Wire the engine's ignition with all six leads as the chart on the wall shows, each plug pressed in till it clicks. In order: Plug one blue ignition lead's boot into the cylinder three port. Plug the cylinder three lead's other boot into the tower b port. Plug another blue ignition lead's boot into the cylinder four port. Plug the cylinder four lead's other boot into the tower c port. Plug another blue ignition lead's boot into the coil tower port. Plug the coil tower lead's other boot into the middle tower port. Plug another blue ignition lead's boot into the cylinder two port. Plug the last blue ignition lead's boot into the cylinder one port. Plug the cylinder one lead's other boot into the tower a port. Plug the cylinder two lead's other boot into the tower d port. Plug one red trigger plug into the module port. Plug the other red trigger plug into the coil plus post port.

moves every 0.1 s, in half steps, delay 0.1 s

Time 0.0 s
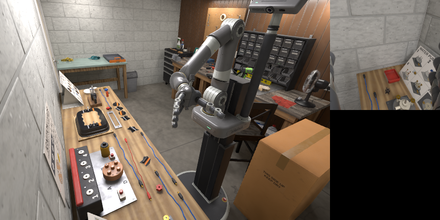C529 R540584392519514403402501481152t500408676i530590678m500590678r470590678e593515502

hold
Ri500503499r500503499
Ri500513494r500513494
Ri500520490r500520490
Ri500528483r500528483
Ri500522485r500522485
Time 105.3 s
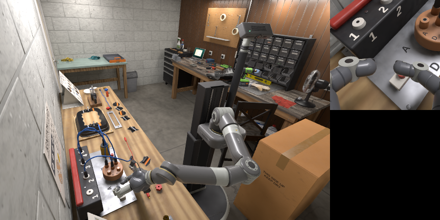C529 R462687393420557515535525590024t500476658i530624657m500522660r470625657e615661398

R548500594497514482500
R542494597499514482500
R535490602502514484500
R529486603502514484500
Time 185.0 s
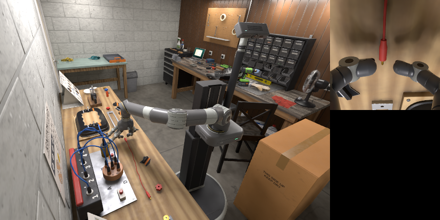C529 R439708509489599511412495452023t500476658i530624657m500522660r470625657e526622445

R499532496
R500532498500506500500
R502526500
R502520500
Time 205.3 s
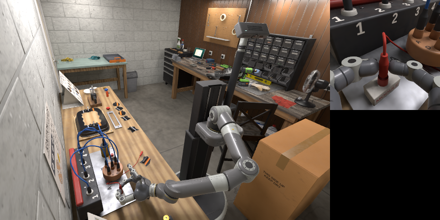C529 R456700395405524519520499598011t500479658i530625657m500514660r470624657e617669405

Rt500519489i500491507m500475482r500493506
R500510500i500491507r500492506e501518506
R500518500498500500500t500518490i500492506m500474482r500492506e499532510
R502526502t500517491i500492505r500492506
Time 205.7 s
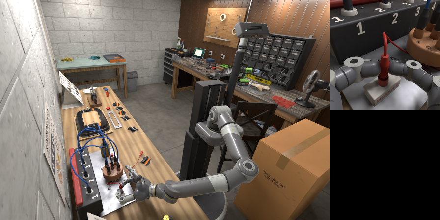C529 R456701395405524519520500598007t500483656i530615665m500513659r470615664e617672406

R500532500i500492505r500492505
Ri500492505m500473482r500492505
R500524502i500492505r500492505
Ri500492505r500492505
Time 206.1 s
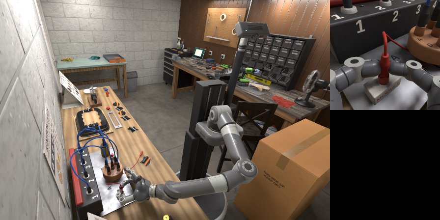C529 R456702395405524519520501598007t500483656i530605671m500513659r470606670e616673407

Ri500492504r500492504
R500522502t500513493i500496502m500479487
R500512502t500504498i500502499m500492497r500502499
R500502502t500499500i500505497m500500501r500506497
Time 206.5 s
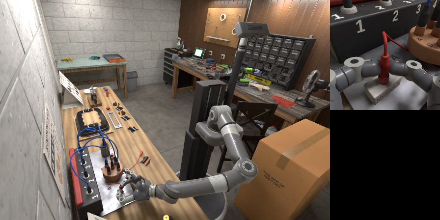C529 R456702395405525519520501598007t500483656i530598675m500513659r470598674e616672406

R500500502t500498500m500501500
Rt500497500m500502500
Rt500496500m500503499
Rt500495501i500511494m500506500r500510494
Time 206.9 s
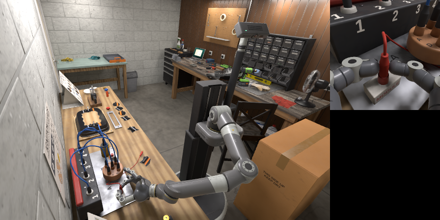C529 R456702395405525519520500598012t500480657i530603672m500515660r470604671e617672406

R500500500i500514491r500515490
R504498499500502500500t500499501i500515489r500515489
R518486495499504490500i500511491r500511492
R533474491495506478500i500508493r500507495
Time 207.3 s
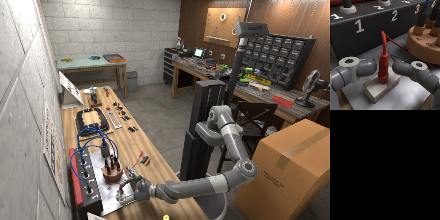C529 R457702395405526520521500598021t500476658i530617663m500521660r470619662e617672406

R544466494494506469500i500505496r500504497e513386480
R544464500493506465500e512384488
R539462507491502463500i500502499e501374494
R535466517490498461500e494372501
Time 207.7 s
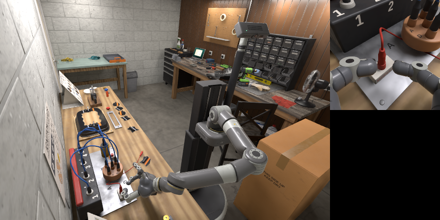C529 R466695394414547521524500597021t500477658i530624657m500521660r470624658e620650403

R529470530492494461500e485376508
R523472537493490463500e476378516
R516476542493488465500e463370525
R513480547495486466500
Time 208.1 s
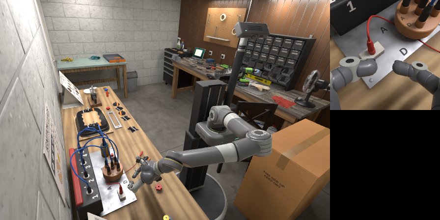C529 R473689400430570513518500598021t500477658i530625657m500521660r470624657e618623404

R507482551496484468500
R506484556496482468500
R502486560497478468500
R501488564500476470500
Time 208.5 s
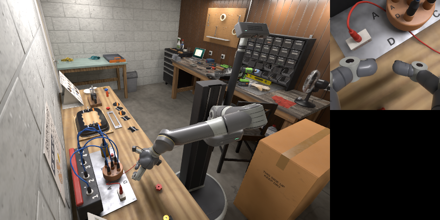C529 R475685411447585502505500600021t500477658i530625657m500521660r470624657e606595414

R499490567502474471500
R502494568502472473500
R500496571503472475500
R498498571505470475500
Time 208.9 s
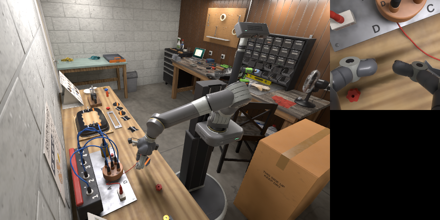C529 R476684428468594494482500598021t500477658i530625657m500521660r470624657e586574433

R495502567507468477500
R495506565507468479500
R495506563507468481500
R495508563510468482500
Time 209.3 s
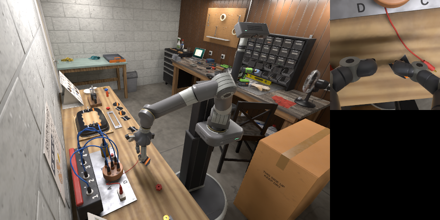C529 R475685441483598493461500592021t500477658i530625657m500521660r470624657e576571440

R494510559510468484500
R494512557510466486500
R496514555512466488500
R495518551512466488500
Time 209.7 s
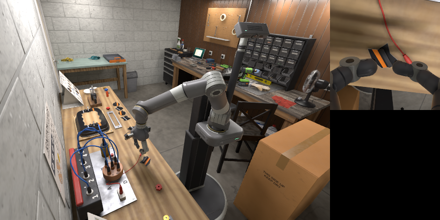C529 R474687454495600498438499579021t500477658i530625657m500521660r470624657e566571446

R495520547513466490500
R497522547513466490500
R498526543511466492500
R498532541511464494500
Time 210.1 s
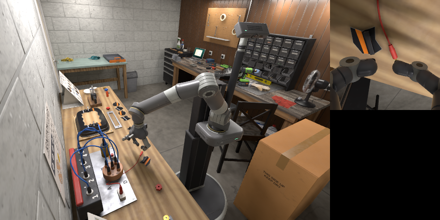C529 R474692465503600507419498559021t500477658i530625657m500521660r470624657e558574448

R497538537514464496500
R499546533512466496500
R500552526510468499500
R501554520508470499500
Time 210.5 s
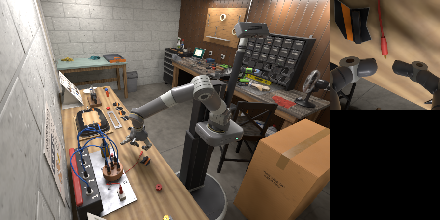C529 R473701473503599516406497535021t500477658i530625657m500521660r470624657e553578448

R502538512504480499500
R501514504502492502500
hold
hold
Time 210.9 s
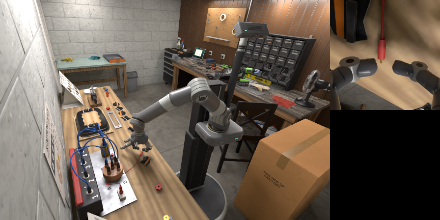C529 R474707475501598519403496523021t500477658i530625657m500521660r470624657e551581447

R502514500502496500500t500498500m500502500
R502530502506492497500
R502536500506494499500
R502532500504496499500
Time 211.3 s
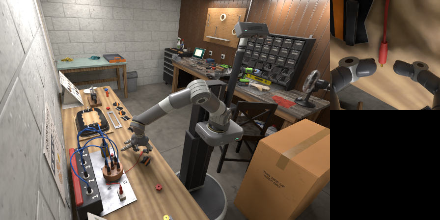C529 R474712475501598522402497520024t500475658i530625657m500522660r470624657e550583446

R502526502
R500520500
R500512500
hold
